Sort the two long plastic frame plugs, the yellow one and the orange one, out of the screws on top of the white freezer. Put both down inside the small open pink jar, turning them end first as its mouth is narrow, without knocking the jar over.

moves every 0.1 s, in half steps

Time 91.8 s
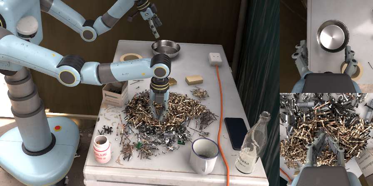C539 R520681441503600500400503506013e441638453 L526658572550587496492500400104e437661580

hold
hold
hold
hold
hold
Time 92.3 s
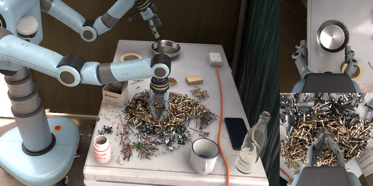C539 R520681441503600500400503506013e441638453 L526658572550587496492500400104e437661580

hold
hold
hold
hold
hold
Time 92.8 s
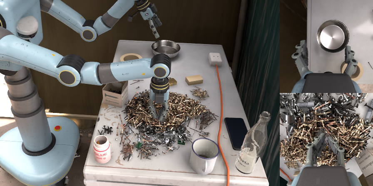C539 R520681441503600500400503506013e441638453 L526658572550587496492500400104e437661580

hold
hold
hold
hold
hold
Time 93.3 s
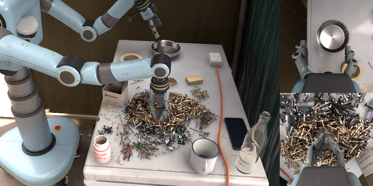C539 R520681441503600500400503506013e441638453 L526658572550587496492500400104e437661580

hold
hold
hold
hold
hold
